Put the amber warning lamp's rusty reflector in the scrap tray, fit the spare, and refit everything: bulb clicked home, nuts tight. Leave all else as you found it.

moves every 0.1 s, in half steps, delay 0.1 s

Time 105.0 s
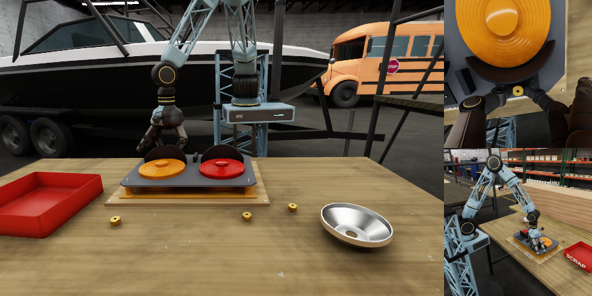C518 R449568456500600500402500519017t500478675i530617664m500519677r470616663e511407491

R500498500500428500500i500494504r500492505
R500498500500454500500i500494504r500492505
Ri500492505r500492505
Ri500494503r500492505
Ri500497502r500491504
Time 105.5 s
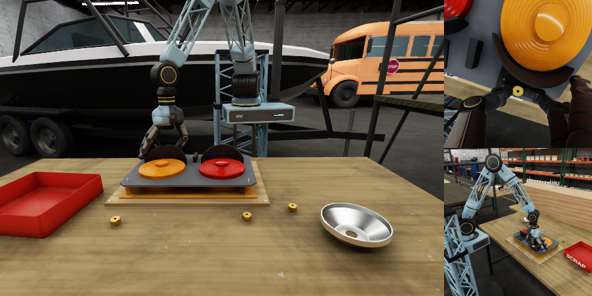C518 R449568456500600500405500470017t500479675i530606671m500519677r470605671e506406496

Rt500511496m500481492r500495503
R502498499500502500500t500504499m500493498r500501499
R502498499500504500500t500499500i500501500m500501500r500506497
R500498500500504500500
R500498500500510500500t500499500
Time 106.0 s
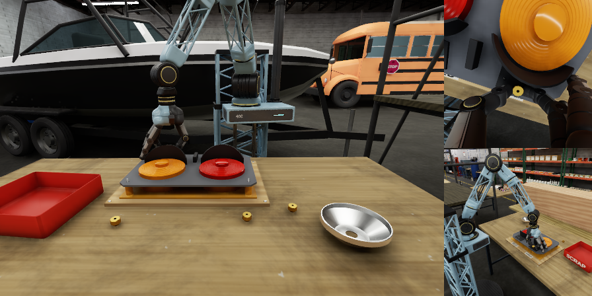C518 R449567456500600500404500471019t500478675i530604673m500520678r470600674e507406496

R500496500500536500500t500499500m500500499
R500494500499558498500t500498500m500502500
R502496499499546498500t500498499
R500498500m500501499
Rt500500499
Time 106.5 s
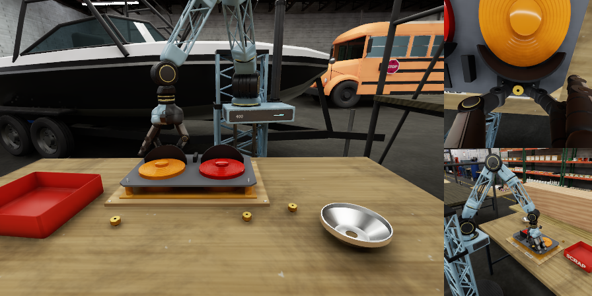C518 R449567456500600500400500502024t500475675i530604673m500523678r470603672e509406494

hold
R502500503
R504500519t500500501i500506496m500501501r500507496
R511500533t500499501i500510493r500511493
R526500528i500510492r500511493
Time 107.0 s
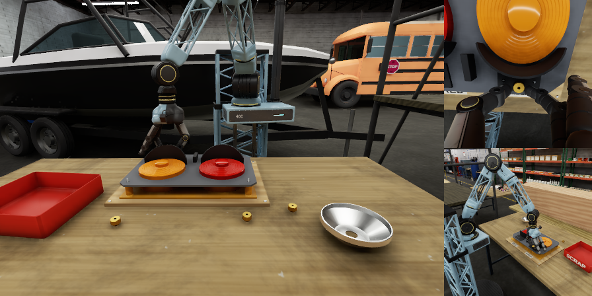C518 R449567458500600500400500503026t500475675i530607671m500524677r470606670e510406494

R538500510i500511491m500501500r500512492
R516500488t500499500i500510492r500510493
R486500476i500509493r500508494
R478500464
R492500456m500497500
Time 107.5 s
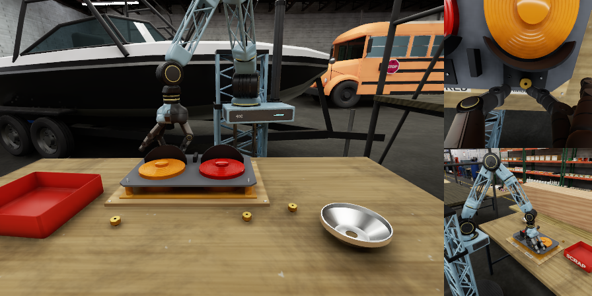C518 R451567458500600500400500504031t500474675i530622660m500528678r470622660e511405496

R517500459
R526500466m500493499
R500500477m500490498
R464502487m500490498
R437500500500500500500m500497499
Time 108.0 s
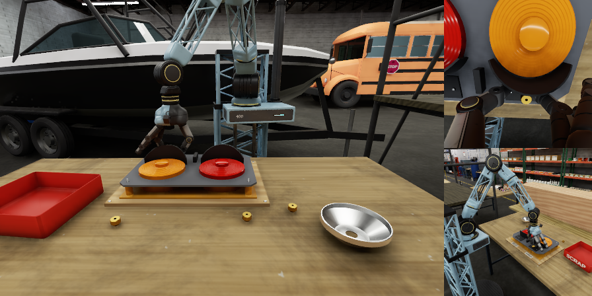C518 R452566450500600500400500503027t500473675i530623659m500524678r470623659e513407492

R439500511i500501499m500501500r500501499
R477500521m500503500
R513500525i500501499r500501499
R520500537i500501499r500502498
R506500545t500502500
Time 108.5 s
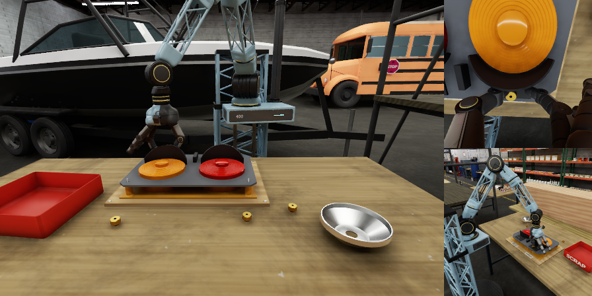C518 R446566453500600500400500503031t500470676i530624658m500524678r470622659e508408491

R482500544t500504500r500503497
R472502535t500506499
R499502522t500509499
R537502511
R563500500
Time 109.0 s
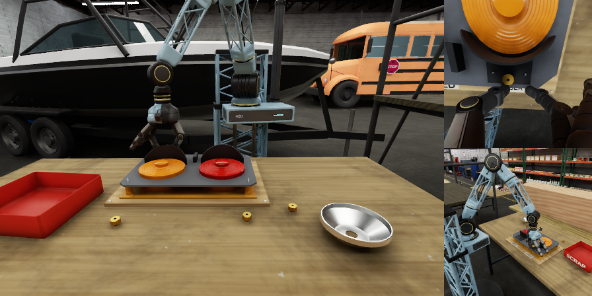C518 R445567462500600500400500503029t500473676i530624657m500525678r470622659e506406496

R561498489t500500499
R523500479t500498500r500504496
R487500475
R478500464m500499500
R492500456
